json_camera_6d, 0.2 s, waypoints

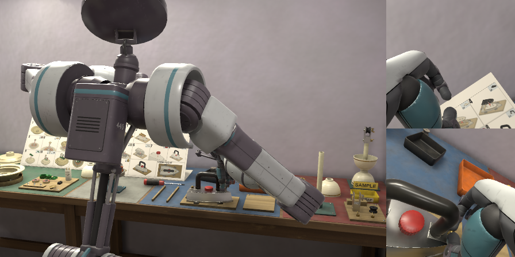R 141 271 1775, -1 98 19, 45 -16 88, 0, tips 23 47 133, 29 70 136, 9 55 85. L -163 -73 2052, 11 84 52, -29 53 -79, 5, tips 25 -40 134, 26 -77 136, 9 -54 92. Base. Camera 677, 0 -98 -20
{"right": {"position": [0.141, 0.271, 1.775], "rotation": [-0.893, -0.091, 0.441, 0.450, -0.165, 0.878], "gripper": 0.000, "thumb": [0.023, 0.047, 0.133], "index": [0.029, 0.070, 0.136], "middle": [0.009, 0.055, 0.085]}, "left": {"position": [-0.163, -0.073, 2.052], "rotation": [0.949, 0.064, -0.308, -0.294, 0.533, -0.794], "gripper": 0.005, "thumb": [0.025, -0.040, 0.134], "index": [0.026, -0.077, 0.136], "middle": [0.009, -0.054, 0.092]}, "base": [0.000, 0.000, 0.000]}

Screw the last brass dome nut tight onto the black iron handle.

{"right": {"position": [0.140, 0.272, 1.775], "rotation": [-0.653, -0.141, 0.744, 0.758, -0.131, 0.639], "gripper": 0.000, "thumb": [0.023, 0.046, 0.133], "index": [0.028, 0.070, 0.136], "middle": [0.009, 0.055, 0.088]}, "left": {"position": [-0.163, -0.073, 2.052], "rotation": [0.948, 0.064, -0.310, -0.296, 0.531, -0.794], "gripper": 0.005, "thumb": [0.025, -0.039, 0.134], "index": [0.026, -0.077, 0.136], "middle": [0.009, -0.054, 0.092]}, "base": [0.000, 0.000, 0.000]}
